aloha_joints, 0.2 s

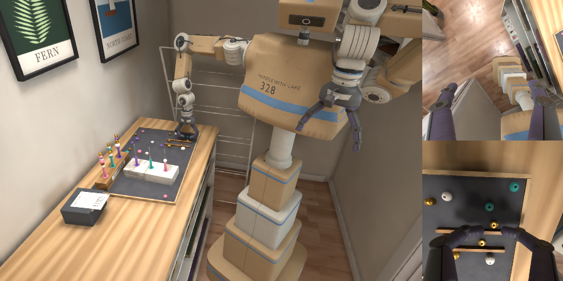R joints 67 92 -131 115 -28 -21 -22, 107 -496 27, 0 0 -100, -52 86 0, 26, tips 0 -22 130, 0 21 131. L joints 144 29 -112 107 -84 46 -109, 333 237 456, 0 0 -100, 0 -100 0, 126, tips 0 75 146, 0 -74 147. Torso joints 670. Base. Camera 978 363 806, -66 -52 -54, -64 77 4
[2.519, 0.501, -1.959, 1.865, -1.464, 0.806, -1.899, 1.00, 0.000, 0.075, 0.146, 0.000, -0.074, 0.147, 1.174, 1.607, -2.294, 2.000, -0.481, -0.369, -0.381, 0.21, 0.000, -0.022, 0.130, 0.000, 0.021, 0.131, 0.670, 0.000, 0.000, 0.000]

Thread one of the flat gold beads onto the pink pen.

[2.518, 0.501, -1.959, 1.865, -1.464, 0.806, -1.899, 1.00, 0.000, 0.075, 0.146, 0.000, -0.074, 0.147, 1.132, 1.544, -2.327, 1.948, -0.397, -0.360, -0.375, 0.21, 0.000, -0.022, 0.130, 0.000, 0.021, 0.131, 0.670, 0.000, 0.000, 0.000]
